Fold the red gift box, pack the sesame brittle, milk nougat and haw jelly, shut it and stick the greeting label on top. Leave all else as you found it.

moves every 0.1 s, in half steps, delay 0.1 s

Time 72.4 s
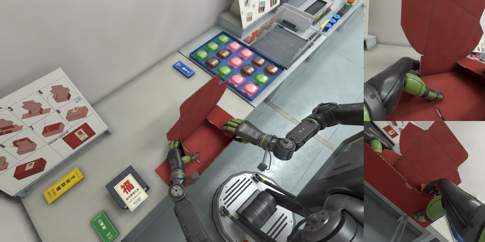C561 R554691340465584540427448544067t515505624i521587625m504587625r487587622l473589609e652670353 L504701327548555569562534430090t537507623i520393624m504409626r488393622l472395602e529663215

R495518518506494466500e467488514
R497516518506496466500t498505500e465486514
R501514520504496464500t497506500m499499500r501499500
R503514522502496464500t496507501m499500500
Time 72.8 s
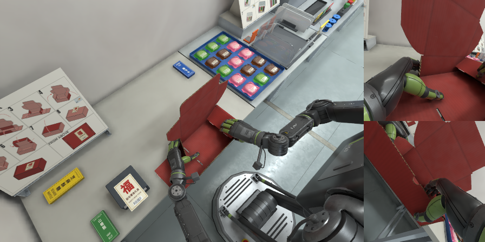C561 R553695341485589543414467538067t518504624i521586625m504585625r487588622l473589609e645668356 L504701327548555569562534430090t537507623i520393624m504409626r488393622l472395602e529663215

R505514524504498466500m500501500
R509514524508498468500t495507500r500498500
R517512521505492476500t495507500
R523504513494482490500t497505500i500497500m500499500r499492500l500493500
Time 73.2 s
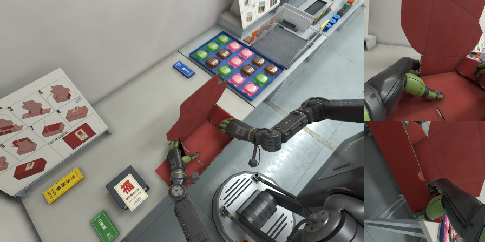C561 R555697344506589545407488535065t517506625i521586625m504586625r488588621l473589609e638666357 L504701327548555569563534430090t538506623i520393624m504409626r488393622l472395602e529663215

R526498507486474499500t498508500i500494500m500497500
R524498507484470501500
R522498509484470499500t500502500
R522498511484470499500t499503500i500496501m500496500r500499500
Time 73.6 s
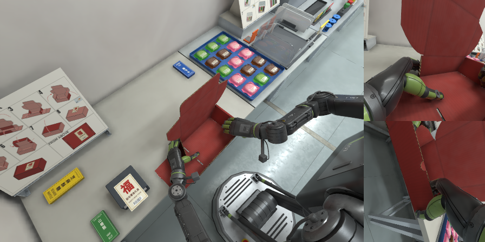C561 R560697345501592540402494518055t516513625i521581625m504584625r488584622l473583609e646663363 L504701327548555569563534430090t537506623i520393624m504409626r488393622l472395602e529663215

R520498511484470499500t499501500m500496500l500499500e544462544
R515496513484470497500t500498500i500504500m500503500r500503500l500505500
R513496517484470495500t500493500i500508500m500506500l499506500
R511496519482470493500m500505500r500502500l499504500
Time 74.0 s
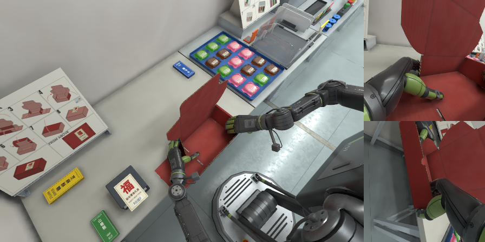C561 R563696346494595529400496495051t515514625i521579626m504581625r488585622l473586609e655655372 L504701328548555569562534430090t538506623i520393624m504409626r488393622l472395602e529663215

R507498520482470493500l500500501
R503498522484470493500r500499500
R501498524484470491500
R499498528484470491500r499498500l500501500
